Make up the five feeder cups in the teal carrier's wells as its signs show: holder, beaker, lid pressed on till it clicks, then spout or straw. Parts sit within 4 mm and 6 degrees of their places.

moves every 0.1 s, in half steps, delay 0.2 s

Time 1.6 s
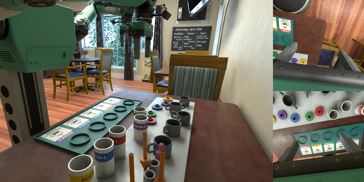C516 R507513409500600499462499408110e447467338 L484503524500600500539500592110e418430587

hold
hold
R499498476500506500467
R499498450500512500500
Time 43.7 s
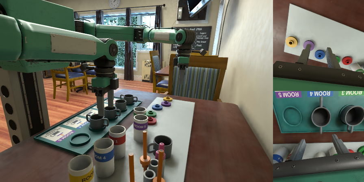C516 R477558378500600500518500598077e419493306 L557545439500600501475501403042e507482518

R581482444500470498500
R581486446500470500500
R581488446500470498500
R581492444500470498500
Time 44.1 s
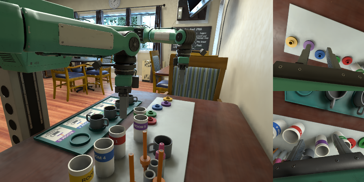C516 R495555366499600500496500600077e422490308 L557545439500600501475501403042e507482518

R581498444500468498500
R579506446500470498500
R566520456500472498500
R542538472498476498500
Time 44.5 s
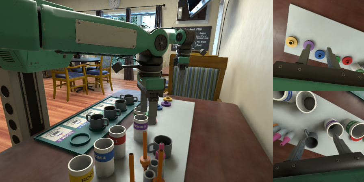C516 R513554354499600501473499596077e429490314 L557545439500600501475501403042e507482518

R521546487498482498500
R504546494498488498500
R498534500500492498500
R498516502500496500500
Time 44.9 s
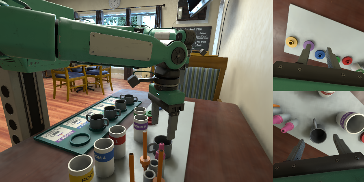C516 R519563350500600500460500592077e432494318 L557545439500600501475501403042e507482518

R498502502
hold
hold
hold
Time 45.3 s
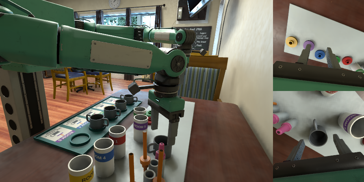C516 R519566350500600500458500591077e432495318 L557545439500600501475501403042e507482518

R502524500
R504548500
R502552500
R500540500
R498520500
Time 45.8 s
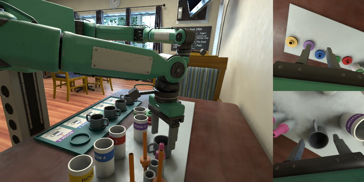C516 R520572350500600500458500591077e433499320 L557545439500600501475501403042e507482518

R498504500
R498498500
R498498500500500500474
hold
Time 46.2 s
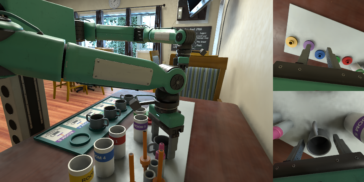C516 R520577350500600500458500591077e433501321 L557545439500600501475501403042e507482518

hold
hold
hold
hold
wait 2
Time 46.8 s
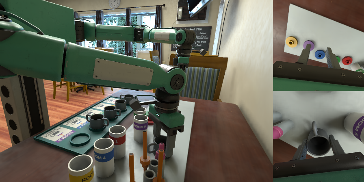C516 R520577350500600500458500591056e433501321 L557545439500600501475501403042e507482518

R496498500500500498492
hold
R498498502500500500500
hold
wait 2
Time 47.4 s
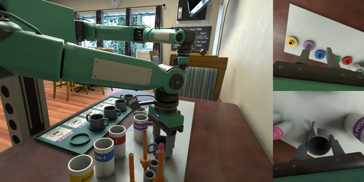C516 R520576350500600500458500591056e433501321 L557545439500600501475501403042e507482518

R498480500500494500500
R498462500500488500500
R496448500500478500500
R496442500500468500500
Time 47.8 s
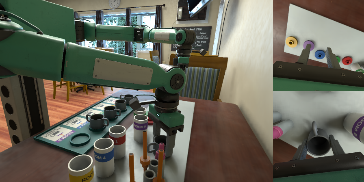C516 R520574350500600500456500590056e433499320 L557545439500600501475501403042e507482518

R498440500500464500500
R498440500500462500500e504466498
R498442500500462500500
R494442500500464498500
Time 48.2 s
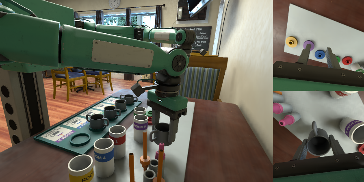C516 R520562350500600500436500577056e433492318 L557545439500600501475501403042e507482518

R482452503500466498500
R468462506500464500500
R455474510500464500500
R449482511500464500500
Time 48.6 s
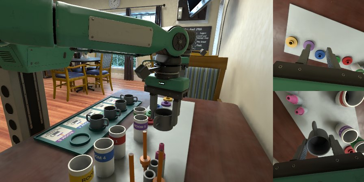C516 R518551350500600500417501556056e430487315 L557545439500600501475501403042e507482518

R445490511500464500500
R443494511500464500500
R443496511500462502500
R443496511500462502500
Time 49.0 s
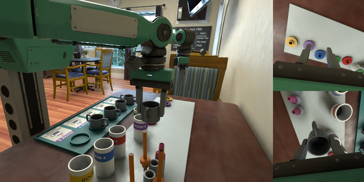C516 R507548353501600500405501532056e423485308 L557545439500600501475501403042e507482518

R443498513500464500500
R443500513500464500500
R443502511500464500500
R443502511500464500500
